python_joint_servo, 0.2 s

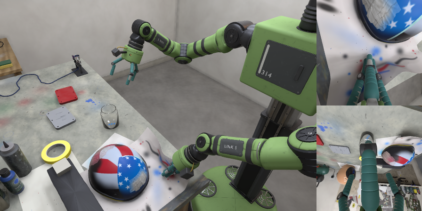R joints 6 55 28 108 -119 99 -43, 450 -485 229, 49 3 -87, -61 73 -31, 102. L joints 80 3 -123 85 42 -36 139, 501 -113 18, 40 -40 -82, 29 -80 53, 4. Torso joints 791. Camera 801 228 708, -48 -62 -62, -80 60 1
right.servo_j([0.097, 0.952, 0.484, 1.889, -2.078, 1.730, -0.750])
right.gripper.move(0.102)
left.servo_j([1.405, 0.059, -2.140, 1.475, 0.737, -0.624, 2.422])
left.gripper.move(0.004)
torso.move(0.791)

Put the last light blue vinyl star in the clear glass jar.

left.servo_j([1.391, 0.062, -2.125, 1.510, 0.699, -0.662, 2.451])
left.gripper.move(0.007)
